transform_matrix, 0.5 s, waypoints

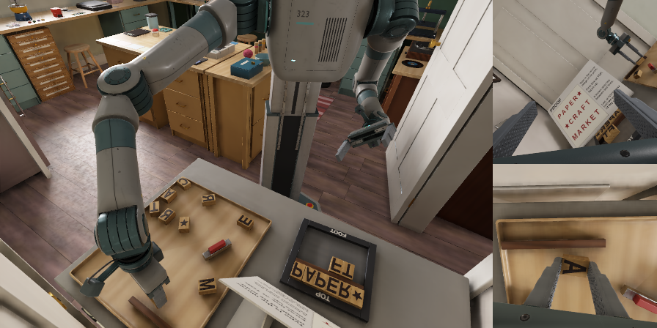R 710 -430 888, 0 0 -100, -66 -75 0, 44. L 360 128 1059, 83 -54 15, -32 -67 -67, 128. Base. Camera 968 -223 1530, -75 1 -66, 0 100 2
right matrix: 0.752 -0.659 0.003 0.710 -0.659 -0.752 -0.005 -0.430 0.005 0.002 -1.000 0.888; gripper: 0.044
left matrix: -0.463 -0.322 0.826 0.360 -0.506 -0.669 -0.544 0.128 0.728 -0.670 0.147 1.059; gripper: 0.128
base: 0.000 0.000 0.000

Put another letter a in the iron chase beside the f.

right matrix: 0.958 -0.287 0.002 0.663 -0.287 -0.958 -0.007 -0.334 0.004 0.006 -1.000 0.931; gripper: 0.034
left matrix: -0.462 -0.322 0.826 0.360 -0.506 -0.670 -0.544 0.128 0.729 -0.669 0.147 1.059
